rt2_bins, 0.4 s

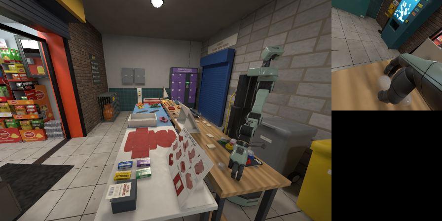R 579 -608 21, 0 0 -100, 60 -80 0, 57, tips 19 18 148, 31 94 150, 8 95 150, -13 48 79. Base. Camera 1046 -1124 565, -95 14 -28, 14 99 2

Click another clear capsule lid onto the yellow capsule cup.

0 127 128 128 128 128 128 155 128 132 128 128 122 128 128 122 128 128 128 128 128 128 128
